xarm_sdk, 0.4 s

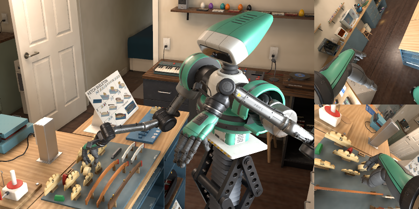R 524 -310 113, -1 -1 -100, 51 -86 1, 28, tips 15 25 124, 24 68 125, 6 69 125, -10 40 66, -22 39 60. L 370 335 486, -1 0 -100, -99 -16 1, 96, tips 15 12 123, 21 -106 124, 4 -106 125, -12 -107 122, -28 -104 102. Base. Camera 864 1126 1074, -39 -82 -42, -90 43 -1
right.set_servo_cartesian([523.6, -310.3, 113.4, 179.6, 0.7, 30.3])
right.set_gripper_position(249)
right.move_thumb(14.8, 25.4, 124.3)
right.move_index(23.7, 68.4, 125.3)
right.move_middle(6.5, 68.5, 125.5)
right.move_ring(-9.6, 40.4, 66.2)
right.move_little(-21.5, 39.3, 59.8)
left.set_servo_cartesian([370.0, 335.2, 486.0, 179.7, 0.2, -80.6])
left.set_gripper_position(850)
left.move_thumb(15.1, 12.1, 123.1)
left.move_index(21.1, -105.7, 124.2)
left.move_middle(4.0, -106.2, 125.3)
left.move_ring(-12.5, -106.9, 121.5)
left.move_little(-28.1, -104.4, 102.2)
base.move(0.0, 0.0, 0.0)

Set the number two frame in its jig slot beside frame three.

right.set_servo_cartesian([601.7, -244.3, 111.0, 179.8, 0.1, 41.0])
right.set_gripper_position(252)
right.move_thumb(14.8, 25.4, 124.8)
right.move_index(23.6, 68.4, 125.3)
right.move_middle(6.4, 68.7, 125.5)
right.move_ring(-9.7, 40.5, 66.3)
right.move_little(-21.0, 39.0, 59.1)
left.set_servo_cartesian([370.1, 335.3, 485.8, 179.7, 0.1, -80.6])
base.move(0.0, 0.1, 0.0)
